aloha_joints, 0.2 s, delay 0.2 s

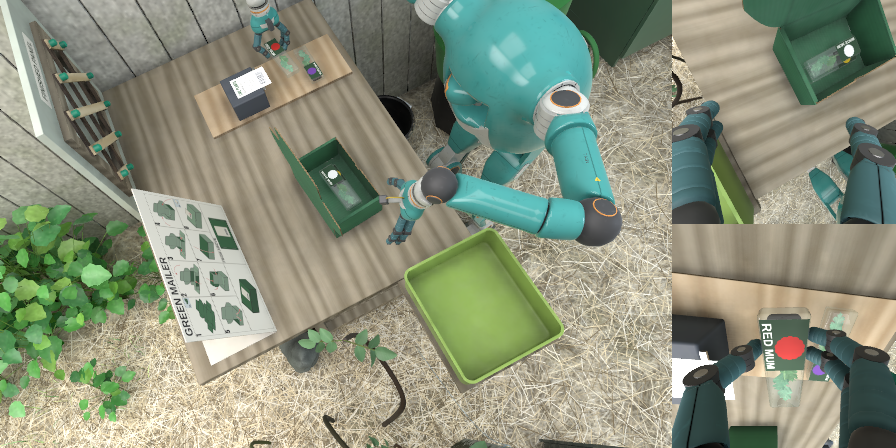R joints 132 100 -119 79 -65 82 -5, 469 -536 98, -1 9 -100, -100 -6 1, 42, tips 0 -29 145, 12 31 146, -12 29 147. L joints 119 84 -78 110 -68 69 -66, 511 175 184, 22 -36 -91, -52 -83 21, 126, tips 0 76 145, 12 -74 146, -12 -74 146. Torso joints 413. Base. Camera 789 568 1254, -12 -38 -92, -84 53 -11
[2.075, 1.459, -1.362, 1.921, -1.194, 1.199, -1.159, 1.00, 0.000, 0.076, 0.145, 0.012, -0.074, 0.146, -0.012, -0.074, 0.146, 2.296, 1.752, -2.079, 1.385, -1.126, 1.425, -0.089, 0.33, 0.000, -0.029, 0.145, 0.012, 0.031, 0.146, -0.012, 0.029, 0.147, 0.413, 0.000, 0.000, 0.000]

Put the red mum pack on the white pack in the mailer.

[2.074, 1.460, -1.362, 1.921, -1.194, 1.199, -1.160, 0.88, 0.000, 0.064, 0.145, 0.012, -0.061, 0.146, -0.012, -0.061, 0.146, 2.330, 1.722, -2.016, 1.386, -1.139, 1.530, -0.311, 0.22, 0.000, -0.022, 0.144, 0.012, 0.030, 0.146, -0.012, 0.018, 0.145, 0.413, 0.000, 0.000, 0.000]
